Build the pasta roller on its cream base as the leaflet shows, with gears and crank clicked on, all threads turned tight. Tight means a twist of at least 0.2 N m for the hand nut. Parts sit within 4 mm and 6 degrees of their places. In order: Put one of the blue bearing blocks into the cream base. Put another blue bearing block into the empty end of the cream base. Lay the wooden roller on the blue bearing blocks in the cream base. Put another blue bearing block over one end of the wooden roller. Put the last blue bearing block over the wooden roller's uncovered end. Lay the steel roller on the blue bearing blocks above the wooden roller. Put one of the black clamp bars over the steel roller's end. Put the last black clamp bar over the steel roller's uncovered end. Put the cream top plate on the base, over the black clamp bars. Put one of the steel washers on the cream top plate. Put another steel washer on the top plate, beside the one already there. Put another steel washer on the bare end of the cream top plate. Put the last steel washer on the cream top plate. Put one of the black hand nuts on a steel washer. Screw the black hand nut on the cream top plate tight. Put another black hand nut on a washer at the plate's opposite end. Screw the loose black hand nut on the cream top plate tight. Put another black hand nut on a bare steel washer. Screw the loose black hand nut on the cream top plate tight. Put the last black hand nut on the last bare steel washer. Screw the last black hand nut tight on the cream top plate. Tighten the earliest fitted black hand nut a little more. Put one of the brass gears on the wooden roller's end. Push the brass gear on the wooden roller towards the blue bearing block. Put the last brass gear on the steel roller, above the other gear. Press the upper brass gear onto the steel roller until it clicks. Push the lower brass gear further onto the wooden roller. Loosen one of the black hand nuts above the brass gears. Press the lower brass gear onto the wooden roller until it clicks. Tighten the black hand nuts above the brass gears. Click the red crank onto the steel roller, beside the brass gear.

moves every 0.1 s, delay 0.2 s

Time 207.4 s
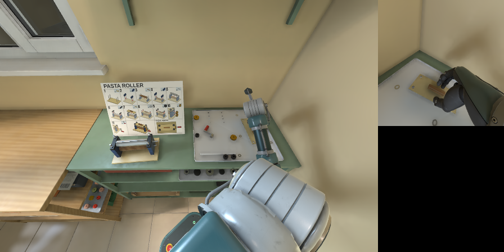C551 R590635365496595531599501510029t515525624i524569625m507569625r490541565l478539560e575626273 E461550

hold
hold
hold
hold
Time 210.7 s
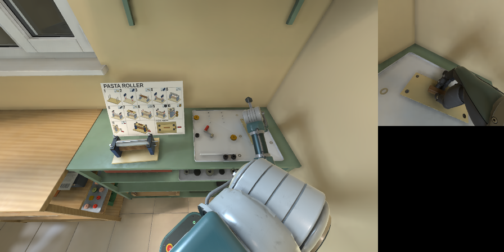C551 R595650368497595531600501506009t515535624i524558625m507559625r490540559l479539554e572628271 E461550

R499492499
R497480498500499499500
R485472496500493500500r500501499l500501499
R466471492500484500500
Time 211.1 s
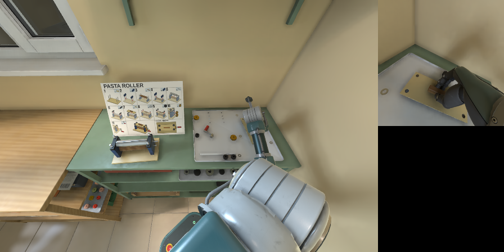C551 R595648367497595530600501507008t515535624i524558625m507559625r490541557l479540552e573628271 E461550

R451474489500477500500e506498490
R444477489500474500500m499489495r499501499l500501499e507498491
R442479489500473500500e506497495
R442479489500473500500e505497499
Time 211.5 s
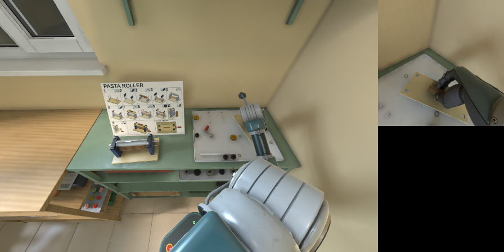C551 R579636365490595529595500531008t516535624i524558625m507559625r490542556l478541551e575627269 E461550

R443479489499473501500e505496505
R443479489499473501500e504495510
R442479490500473500500e503494515
R442479490500473500500e502494521
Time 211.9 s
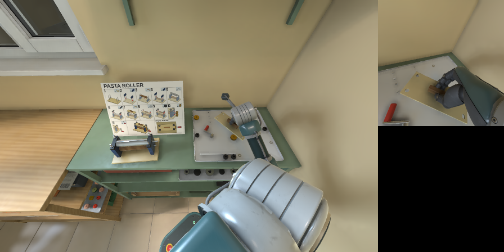C551 R555627360480595523576500565008t516535624i524558625m507559625r490543556l478542551e577626269 E461550

R442478490499473500500e500494527
R442479490499474500500e497492531
R442481490500476501500e494492533
R441484490500478501500
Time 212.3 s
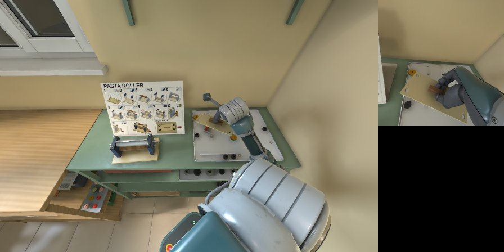C551 R530619356473596513545500589008t516535624i524558625m507559625r490543556l478542551e578623278 E461550

R440488490500482501500
R439493490500487500500
R438496489500491500500
R438499489500494501500
